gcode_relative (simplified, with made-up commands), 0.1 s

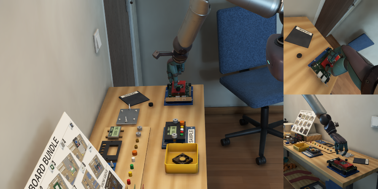R 519 -161 914, -1 0 -100, 34 -94 0, 28, tips 15 26 124, 24 68 126, 7 68 125, -10 40 66, -22 39 59. Base. Camera 334 1633 1756, 16 -88 -44, -99 -14 -8

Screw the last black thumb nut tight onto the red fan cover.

G91 G1 X8.1 Y3.7 Z0.3 A-0.1 B0.1 C12.3 S27.7
